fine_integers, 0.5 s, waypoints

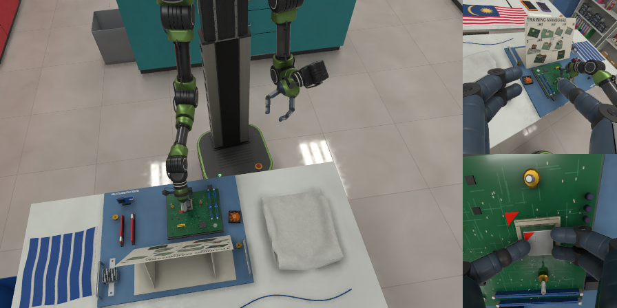R 576 -364 796, 2 1 -100, -99 11 -2, 21, tips 0 -19 129, 12 20 131, -12 20 131. L 491 63 1200, 62 -64 -45, -62 -75 23, 42, tips 0 30 145, 12 -29 147, -12 -29 147. Base. Camera 1322 -294 2247, -55 11 -83, 24 97 -3
57618,-36358,79589,-20828,23227,-81,2133,0,-1880,12879,1151,1964,13087,-1151,1963,13093,49063,6256,120011,22177,-6175,12131,4166,0,2991,14543,1151,-2884,14682,-1152,-2884,14682,0,0,0

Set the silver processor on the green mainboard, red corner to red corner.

57689,-36281,78687,-20855,23263,22,673,0,-884,12378,1151,1164,12753,-1151,1163,12766,49061,6271,120011,22180,-6174,12124,4226,0,3053,14564,1151,-2923,14720,-1151,-2923,14720,0,0,0
